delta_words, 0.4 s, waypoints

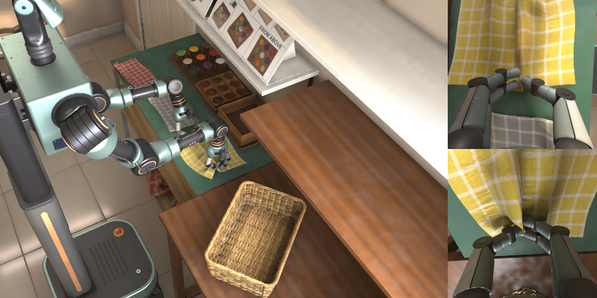R 13 1469 1175, 2 100 1, 86 -2 50, 0, tips 0 -6 142, 12 6 144, -12 9 144. L -98 1467 1338, 30 89 -33, -86 11 -50, 1, tips 0 6 137, 12 -11 141, -12 -13 142. Base. Camera 1484, 2 76 65, 100 -3 0

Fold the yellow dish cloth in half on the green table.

R down 1 tipaway 0t500522487i500482490m500481491 L left 2 down 2 near 2 tipright 1 open 33t500519508i500487505m500486506 B500500500
